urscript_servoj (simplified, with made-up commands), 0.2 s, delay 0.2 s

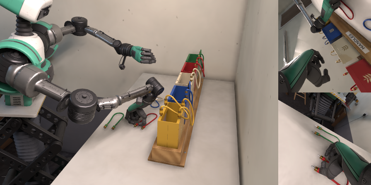R joints 71 29 -68 69 94 -98 -104, 499 -137 -3, 9 -9 -99, -78 61 -13, 10, tips 18 29 107, 18 64 107, 6 43 74, -10 41 66, -21 39 60. L joints 105 57 -109 110 144 13 -137, 628 94 234, 99 -8 -12, 8 100 -1, 10, tips 17 -29 107, 18 -65 108, 6 -43 74, -10 -40 66, -21 -39 60. Torso joints 248. Base. Camera 388 -1157 641, 11 90 -42, 99 -12 -1
right: servoj([1.2381, 0.5138, -1.1903, 1.2083, 1.6492, -1.7119, -1.8183])
right: rq_move(229)
right: set_thumb([0.018, 0.029, 0.107])
right: set_index([0.018, 0.064, 0.107])
right: set_middle([0.006, 0.043, 0.074])
right: set_ring([-0.010, 0.041, 0.066])
right: set_little([-0.021, 0.039, 0.060])
left: servoj([1.8408, 0.9867, -1.9060, 1.9166, 2.5132, 0.2251, -2.3947])
left: rq_move(227)
left: set_thumb([0.017, -0.029, 0.107])
left: set_index([0.018, -0.065, 0.108])
left: set_middle([0.006, -0.043, 0.074])
left: set_ring([-0.010, -0.040, 0.066])
left: set_little([-0.021, -0.039, 0.060])
set_torso([0.248])
set_base([0.000, 0.000, 0.0000])

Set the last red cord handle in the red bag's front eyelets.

right: servoj([1.2372, 0.5119, -1.1918, 1.2022, 1.6479, -1.7120, -1.8239])
right: rq_move(246)
right: set_thumb([0.018, 0.034, 0.107])
right: set_index([0.018, 0.060, 0.108])
right: set_little([-0.021, 0.039, 0.059])
left: servoj([1.8402, 0.9835, -1.9054, 1.9124, 2.5137, 0.2238, -2.3939])
left: rq_move(228)
left: set_thumb([0.018, -0.029, 0.106])
left: set_little([-0.021, -0.039, 0.059])
set_base([0.000, 0.000, -0.0002])
